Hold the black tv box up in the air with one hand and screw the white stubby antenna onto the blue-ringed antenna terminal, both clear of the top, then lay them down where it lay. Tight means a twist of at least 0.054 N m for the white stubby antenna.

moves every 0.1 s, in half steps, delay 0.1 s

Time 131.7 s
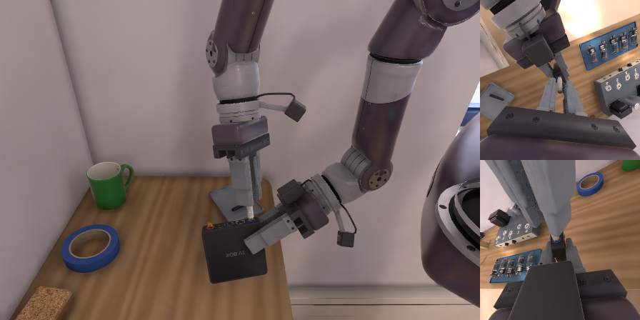C533 R502601346417549474490533594025e560505361 L502584352513594468459476412019e518471343

L503498499484392537500
L503498499484394537500
L502498501484394537500
L502498501484394537500
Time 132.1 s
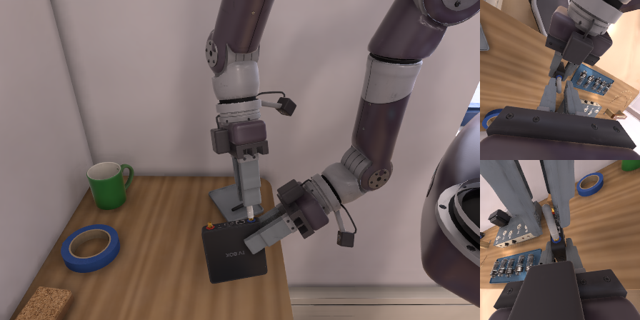C533 R502601346417549474490533594025e560505361 L502584352513594468540465415019e518471343

L503498499484392537500
L503498499484394537500
L503498499484394537500
L503498499484394537500
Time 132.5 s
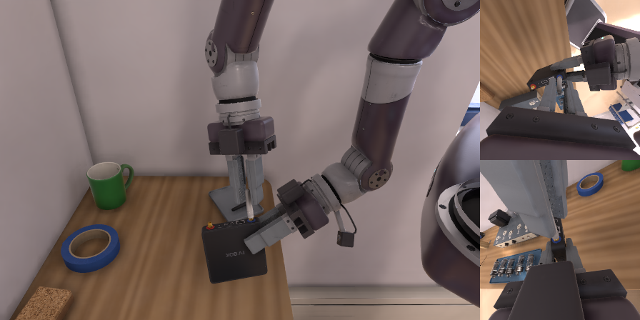C533 R502601346417549474490533594025e560505361 L502584352514594468596480483019e518471343

L503498499487418529500
L503498499493456515500
hold
hold
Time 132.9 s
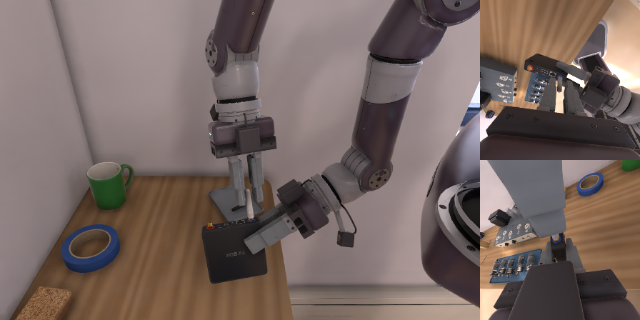C533 R502601346417549474490533594025e560505361 L502584352514594468595496531019e518471343

hold
L504498500499502502481
hold
L503498499500500500500
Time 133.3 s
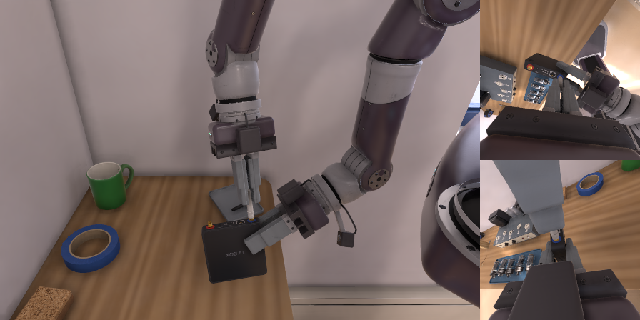C533 R502601346417549474490533594025e560505361 L502584352513594468595497530008e518471343

hold
L503498499502522492500
L503498499509564477500
L503498499515596467500
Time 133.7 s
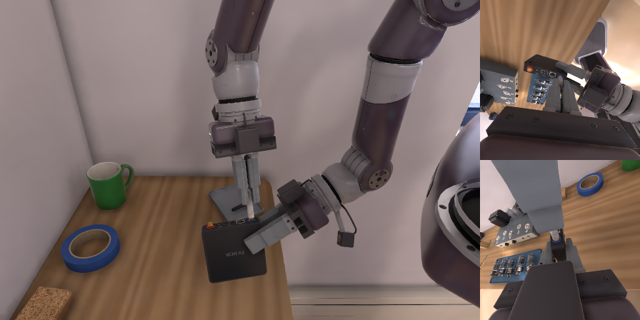C533 R502601346417549474490533594025e560505361 L502584352513594468599489510008e518471343

L503498499516606463500
L503498499516606463500
L504498500516606463500
L504498500516606463500
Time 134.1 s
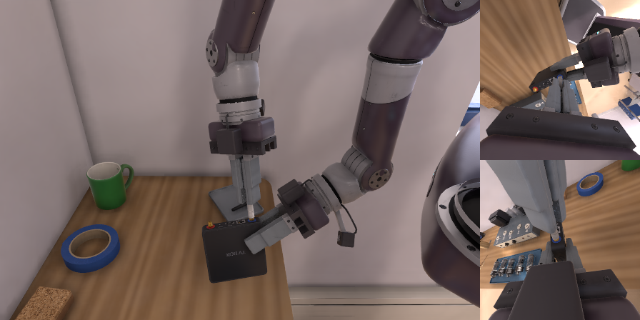C533 R502601346417549474490533594025e560505361 L502584352513594468572469438008e518471343

L504498500514606462500
L503498499514606462500
L504498498515606460500
L504498498515606460500
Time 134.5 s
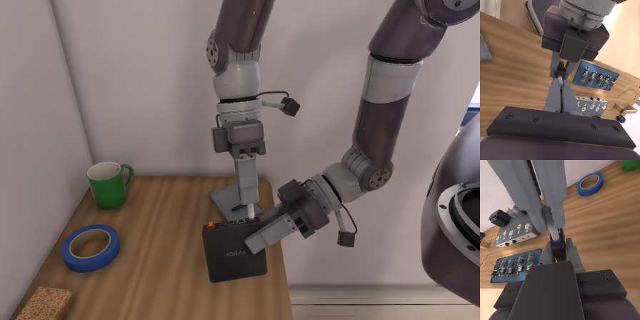C533 R502601346417549474490533594025e560505361 L502584352513594468509467406008e518471343

L504498498514606462500
L504498498514606464500
L505498499516608463500
L505498499514608462500
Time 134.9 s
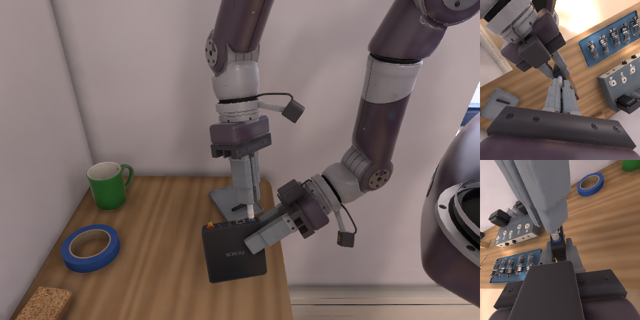C533 R502601345417549474490533594025e560505361 L502584352513594469426489434008e518471343

L504498498513606463500
L504498498513606463500
L504498498514606464500
L504498498516608463500
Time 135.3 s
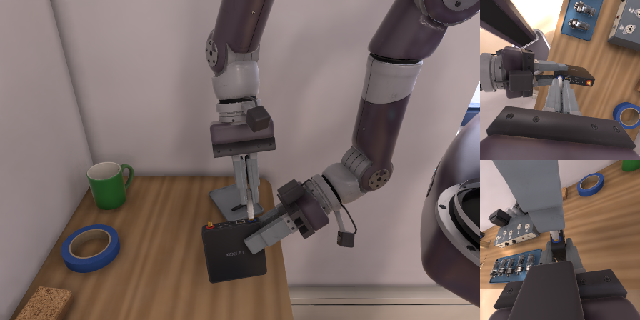C533 R502601345417549474490533594025e560505361 L502584352513594469401516505008e518471343

L504498498516608463500
L503498499513606463500
L503498499513608463500
L503498499516608463500
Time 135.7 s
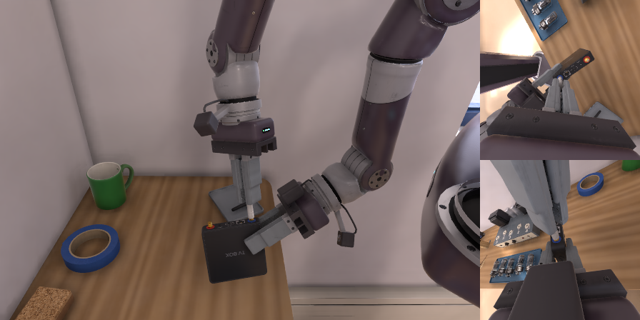C533 R502601345417550474490533594025e560505361 L502584352513594468441533573008e518471343

L503498499516606463500
L502498497516606463500
L504498498516608463500
L503498499514608462500
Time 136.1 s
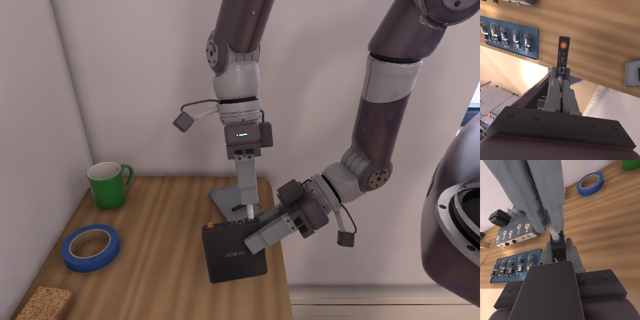C533 R502601345417550474490533594025e560505361 L502585352513594469518529594008e518471343

L503498499514606462500
L503498499510582471500
L503498499506542487500
hold
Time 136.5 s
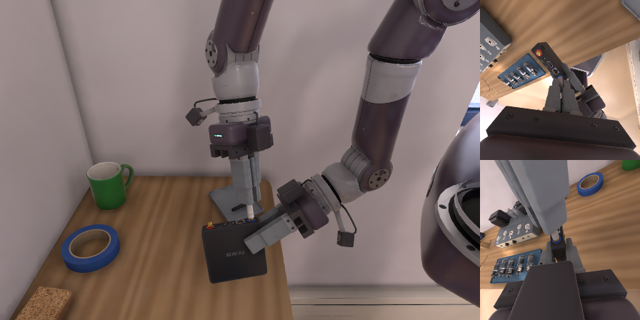C533 R502601346417549474490533594025e560505361 L502584352513594468570514570008e518471343

R503498499
hold
L503498499500500500511
hold
hold
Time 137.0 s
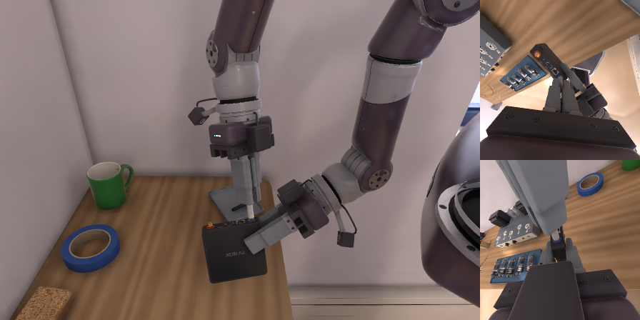C533 R502601346417549474490533594025e560505361 L502585352513594469571513569016e518471343

hold
L503498499495478509500
L503498499489436522500
L503498499485406533500
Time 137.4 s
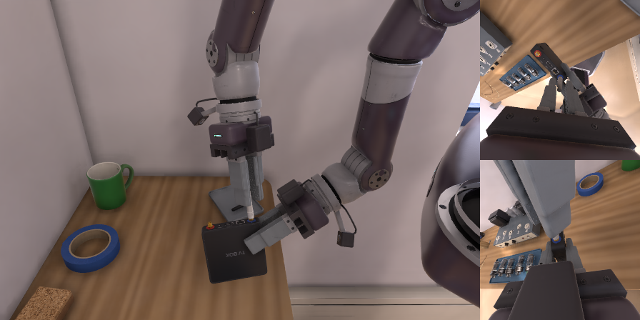C533 R502601346417549474490533594025e560505361 L502584352513594468562517576019e518471343

L503498499484394537500
L503498499484392537500
L502498501484394537500
L502498501483394539500
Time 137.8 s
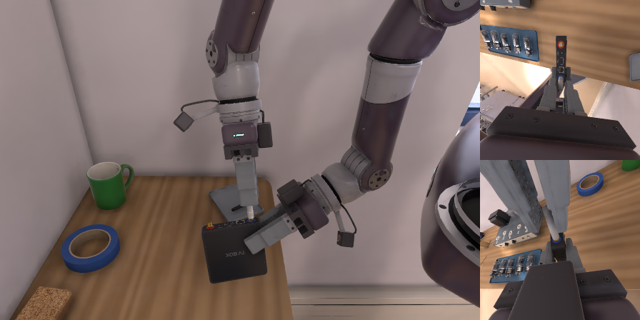C533 R502601346417549474490533594025e560505361 L502584352514594468497533595019e518471343

L502498501483392539500
L503498499484392537500
L503498499484392537500
L503498499484394537500
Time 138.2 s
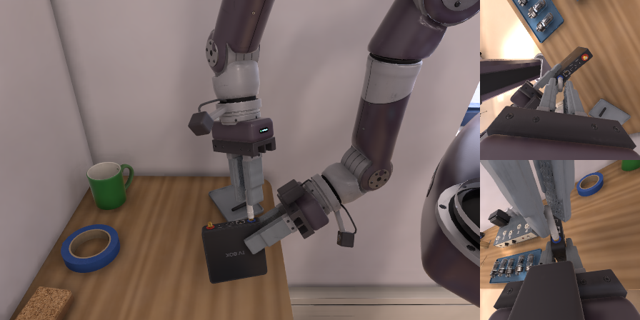C533 R502601346417549474490533594025e560505361 L502584352513594468419529551019e518471343

L503498499484394537500
L503498499484394537500
L503498499483392536500
L503498499484392537500
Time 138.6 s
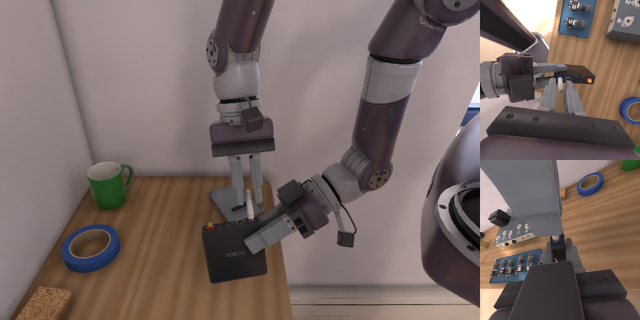C533 R502601346417549474490533594025e560505361 L502584352513594468403505476019e518471343

L503498499484392537500
L503498499484394537500
L503498499484392537500
L503498499484394537500
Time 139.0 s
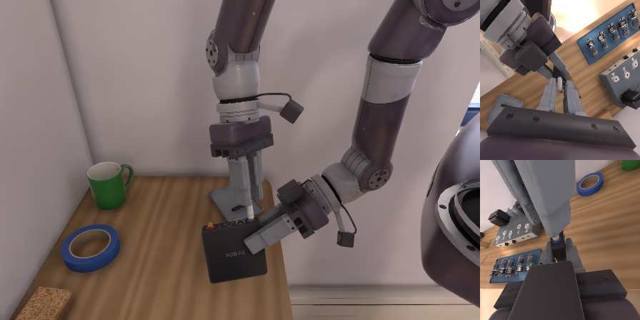C533 R502601346417549474490533594025e560505361 L502584352513594468442481421019e518472343

L503498499484394537500
L503498499484394537500
L503498499484392537500
L503498499484392537500
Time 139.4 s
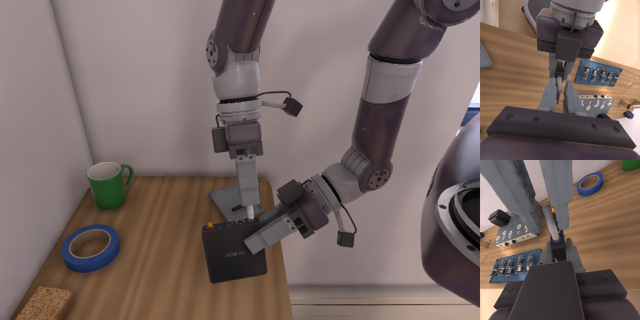C533 R502601346417549474490533594025e560505361 L502584352513594468519466408019e519472342

L503498499484394537500
L502498501484394537500
L502498501484394537500
L503498499484392537500
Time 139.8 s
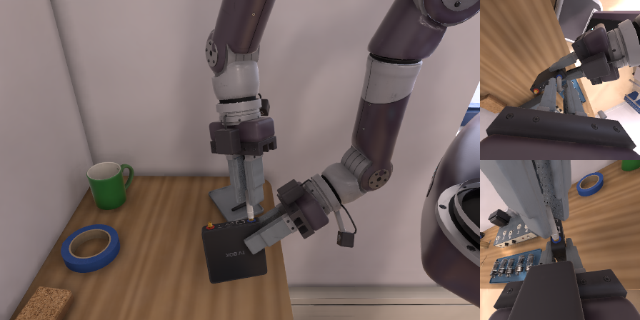C533 R502601346417549474490533594025e560505361 L502584352514594468585472455019e519472342

L503498499483392539500
L503498499487416529500
L503498499493458515500
hold
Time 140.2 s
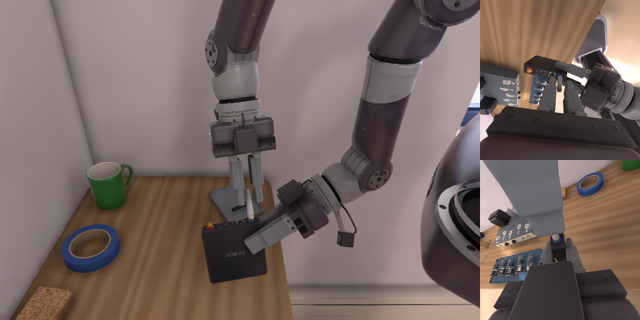C533 R502601346417549474490533594025e560505361 L502584352514594468596496529019e519472342

hold
hold
L503498499500502500481
hold
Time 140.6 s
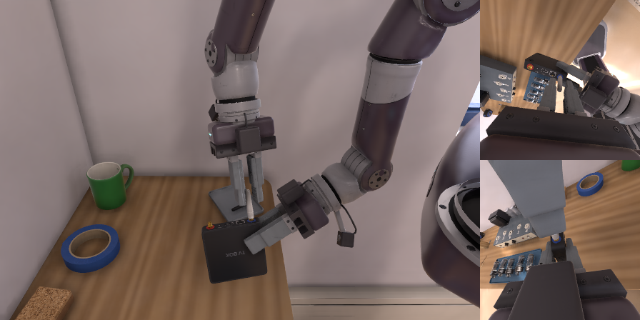C533 R502601346417549474490533594025e560505361 L502584352514594468595496530011e519472342

hold
hold
L503500499504522493500
L503498499511564478500
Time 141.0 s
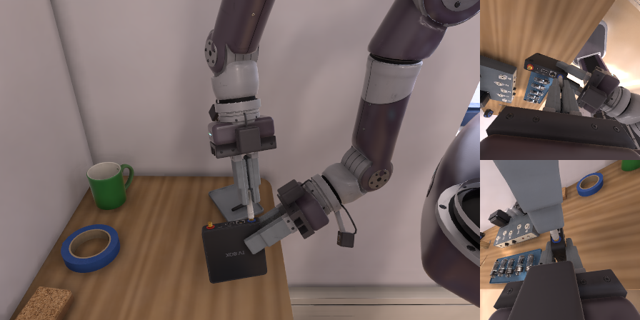C533 R502601346417549474490533594025e560505361 L502584352514594468597494525008e519472342

L503498499514594469500
L504498500516606463500
L504498500516606463500
L504498500516606463500
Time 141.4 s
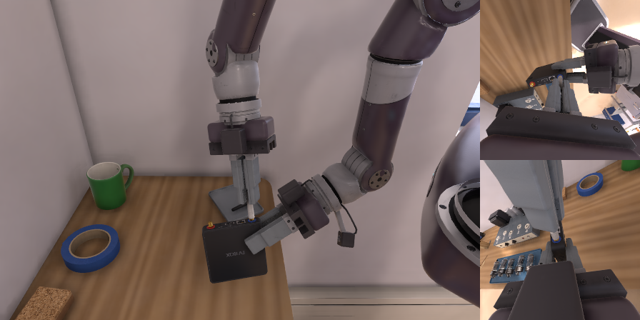C533 R502601346417549474490533594025e560505361 L502584352513594468589475462008e519472342

L503498499516606463500
L503498499515608460500
L504498498514606462500
L505498499514606462500
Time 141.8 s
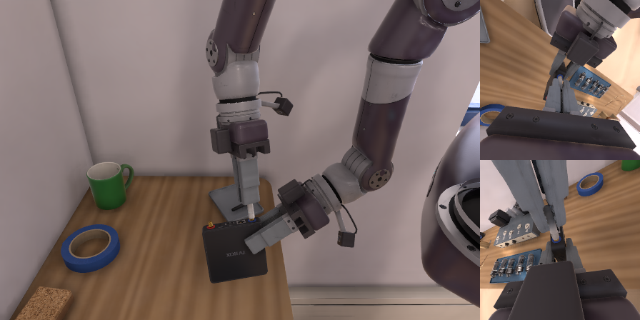C533 R502601346417549474490533594025e560505361 L502584352513594468528466410008e519472342

L505498499514606462500
L505498499514608462500
L504498498514608462500
L504498498514606462500
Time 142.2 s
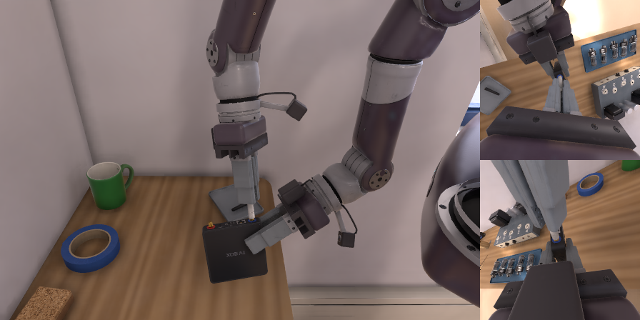C533 R502601345417549474490533594025e560505361 L502584352513594469441482421008e519472342

L504498498514606462500
L504498498514608462500
L504498498513608463500
L504498498514606464500
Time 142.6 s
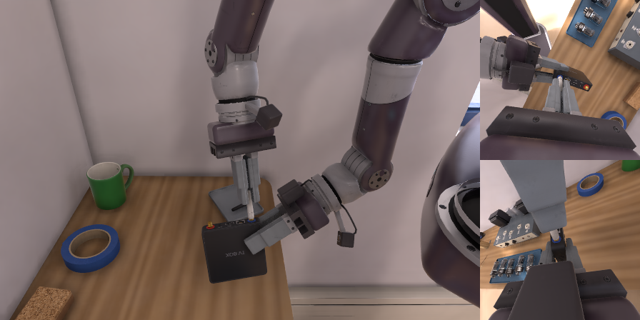C533 R502601345417549474490533594025e560505361 L502584352514594469403506477008e518472342

L504498498514606464500
L504498498516608463500
L504498498514608464500
L504498498514606464500
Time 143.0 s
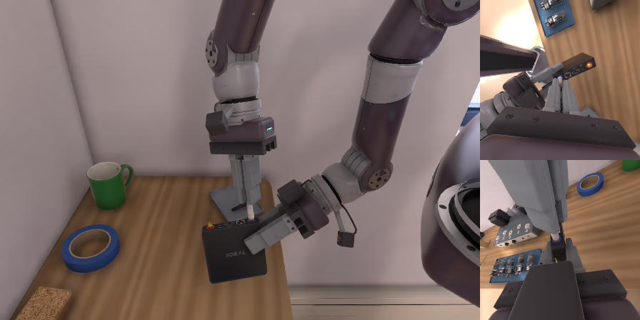C533 R502601345417550474490533594025e560505361 L502585352513594469426530560008e518472343

L503496499514606464500
L501498498514606462500
L501498498514608462500
L503498499516608463500
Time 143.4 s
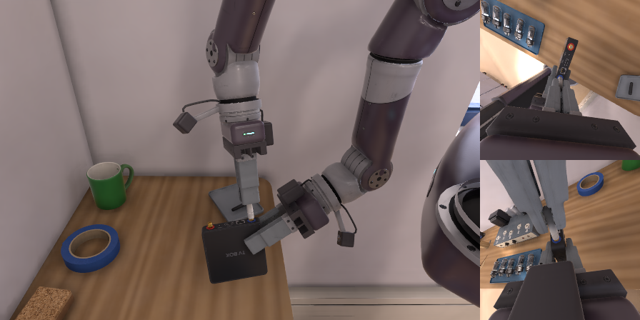C533 R502601345417550474490533594025e560505361 L502584352514594468498532595008e518472343

L503498499516606463500
L504496498514606464500
L503498499510584471500
L503498499505544484500
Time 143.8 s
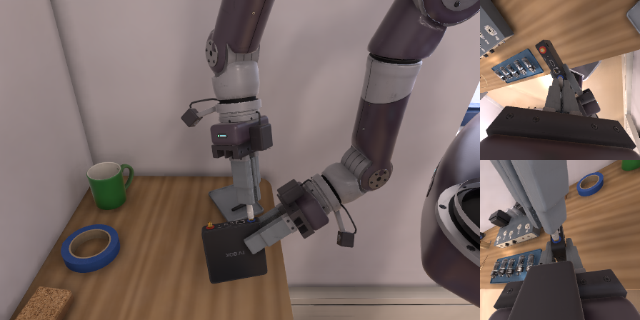C533 R502601346417549474490533594025e560505361 L502584352513594468567515573008e518471343

hold
hold
hold
L503498499499500502511
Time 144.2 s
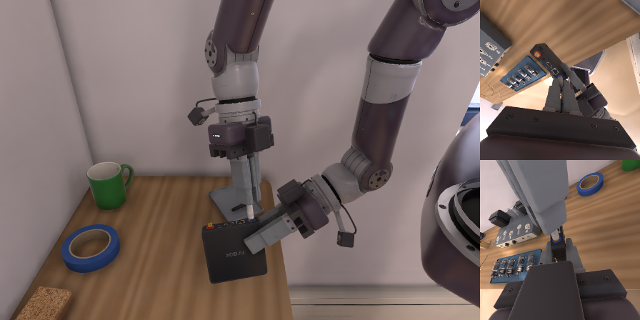C533 R502601346417549474490533594025e560505361 L502584352514594468571513569008e518471343

hold
hold
hold
L503498499498476508500
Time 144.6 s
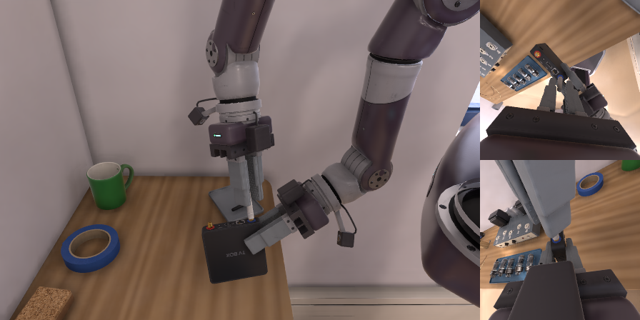C533 R502601346417549474490533594025e560505361 L502584352513594468571513569019e518471343

L503498499491434523500
L503498499485404533500
L503498499484394537500
L503498499483392539500
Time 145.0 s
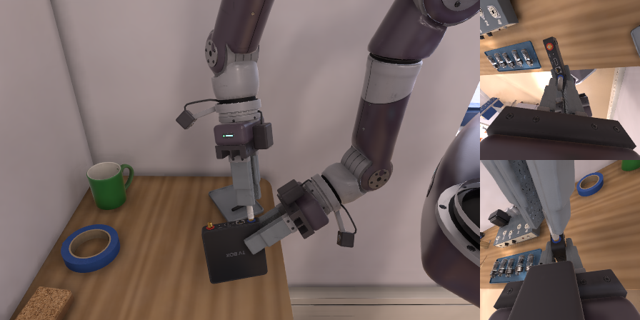C533 R502601346417549474490533594025e560505361 L502584352514594468517529594019e518472343

L503498499483392539500
L502498501483390539500
L503498499484390537500
L503498499484392537500
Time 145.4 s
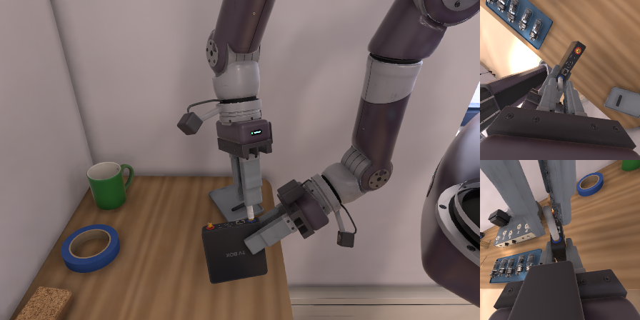C533 R502601346417549474490533594025e560505361 L502584352513594468447534578019e519472343

L503498499483392536500
L503498499483392536500
L503498499484392537500
L503498499483392539500
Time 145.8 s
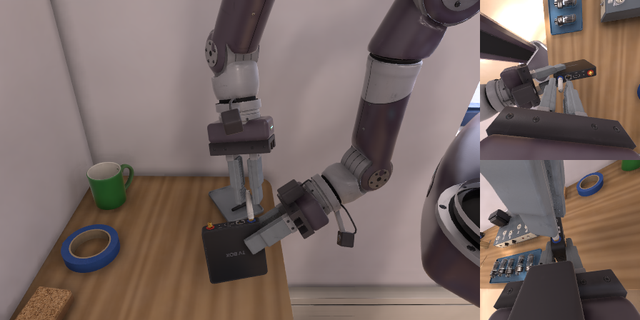C533 R502601346417549474490533594025e560505361 L502584352514594468402518512019e518472342

L503498499483392539500
L503498499484392537500
L503498499484392537500
L503498499487414529500
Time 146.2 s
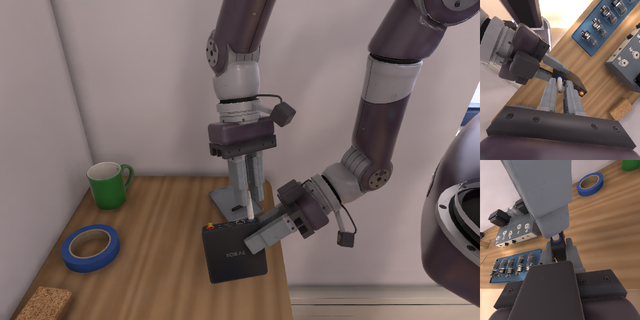C533 R502601346417549474490533594025e560505361 L502584352513594468422490438019e519472342

L503498499493456515500
hold
hold
L502498501500500500481
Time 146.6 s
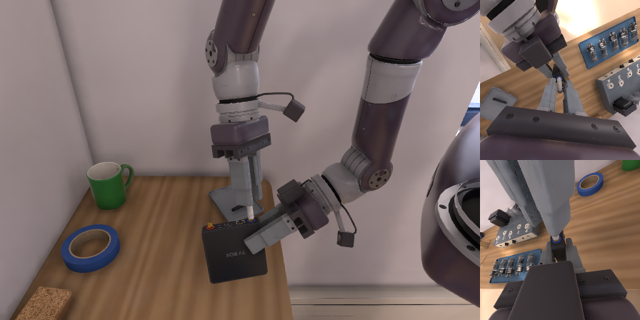C533 R502601346417549474490533594025e560505361 L502584352514594468445480419019e519472342

hold
hold
hold
L503498499501508498500
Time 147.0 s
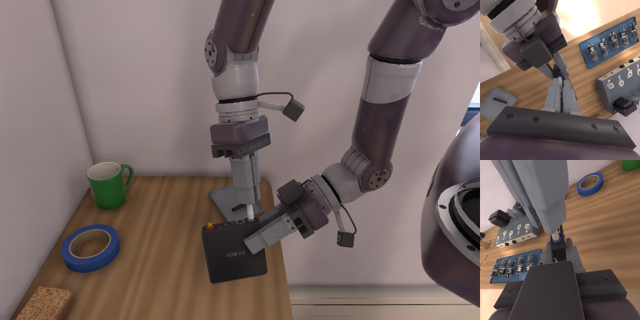C533 R502601346417549474490533594025e560505361 L502584352514594468445481419008e519472342

L503498499507544485500
L503498499512584472500
L503498499516604465500
L503498499516608463500
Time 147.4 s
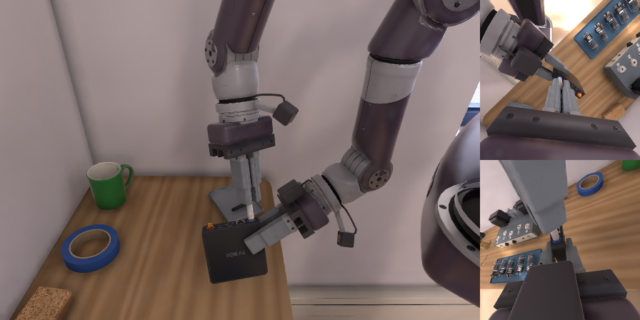C533 R502601346417549474490533594025e560505361 L502584352514594468416494446008e519472342

L503498499516608463500
L503498499514608464500
L504498500514608464500
L504498500516610463500
